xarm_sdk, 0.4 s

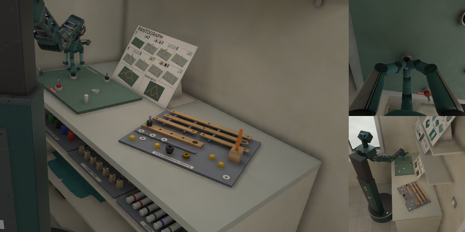R 677 -28 837, 0 0 -100, -93 -36 0, 3, tips 0 -10 152, 8 5 152, -9 5 152. Base. Camera -903 -375 1393, 90 -9 -43, -5 -99 12
arm.set_servo_cartesian([676.9, -28.4, 837.4, -179.9, -0.1, -69.1])
arm.set_gripper_position(17)
arm.move_thumb(0.0, -10.2, 151.6)
arm.move_index(7.8, 4.5, 151.8)
arm.move_middle(-8.8, 5.1, 152.0)
base.move(0.0, 0.0, 0.0)

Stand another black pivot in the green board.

arm.set_servo_cartesian([677.1, -28.4, 836.9, -180.0, -0.1, -69.1])
arm.set_gripper_position(55)
arm.move_thumb(0.0, -13.6, 151.8)
arm.move_index(10.9, 6.1, 152.3)
arm.move_middle(-12.1, 6.8, 152.3)
base.move(-0.2, 0.0, 0.0)
